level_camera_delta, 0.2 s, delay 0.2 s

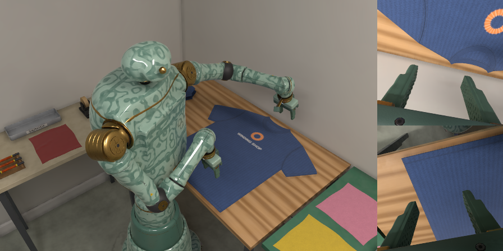R 82 1055 972, 16 98 13, -62 0 78, 62. L 472 1005 1299, 27 94 21, -63 1 78, 61. Base. Camera 1245, -1 64 77, 100 2 0

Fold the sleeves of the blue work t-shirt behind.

R500539500 L501539500500500500500 B500500500
